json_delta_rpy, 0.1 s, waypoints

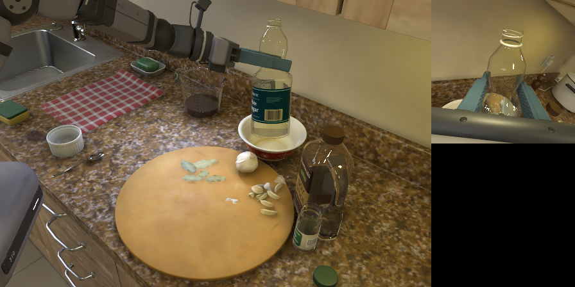R 650 353 279, 96 7 -26, 15 -95 28, 53. Camera 470 -424 655, 4 79 -61, 100 -4 1

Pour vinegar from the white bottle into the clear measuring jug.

{"arm": {"position": {"x": -33.8, "y": 46.2, "z": -1.7}, "rotation": {"roll": -11.7, "pitch": -0.6, "yaw": 7.2}, "grip": 0.34}}
